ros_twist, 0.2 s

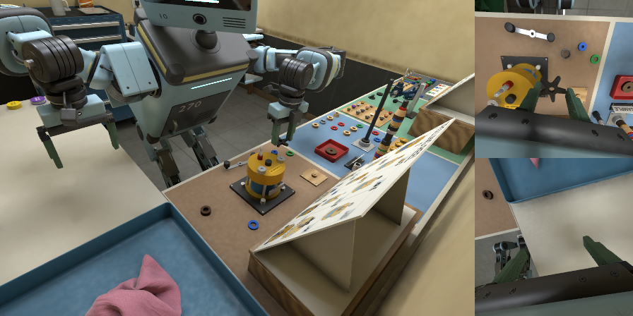R 295 -439 211, 0 0 -100, 0 -100 0, 110. L 465 60 146, 0 0 -100, 20 98 0, 48. Base. Camera 862 -513 577, -57 55 -61, 66 75 6

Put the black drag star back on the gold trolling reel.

right_twist: {linear: {x: 0.000, y: 0.000, z: 0.000}, angular: {x: 0.00, y: 0.00, z: 0.00}}
right_gripper: {position: 0.110}
left_twist: {linear: {x: -0.002, y: -0.099, z: 0.069}, angular: {x: 0.00, y: 0.00, z: 1.97}}
left_gripper: {position: 0.038}
cmd_vel: {linear: {x: 0.000, y: 0.000}, angular: {z: 0.00}}
